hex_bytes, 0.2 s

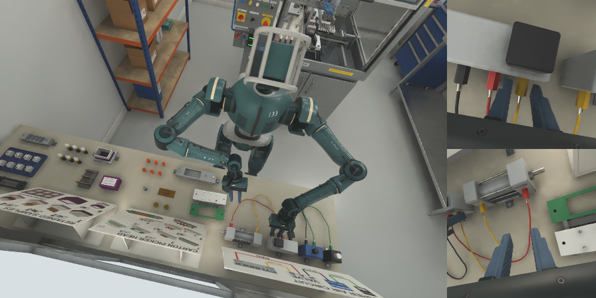R 153 936 289, 15 87 -47, -95 26 18, 27. L 364 1046 154, -8 92 -39, -98 -1 19, 27. Base. Camera 1099, 9 85 51, 99 -10 0

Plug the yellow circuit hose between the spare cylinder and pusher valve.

800800800800800800C217FC800796800800800C22800800800
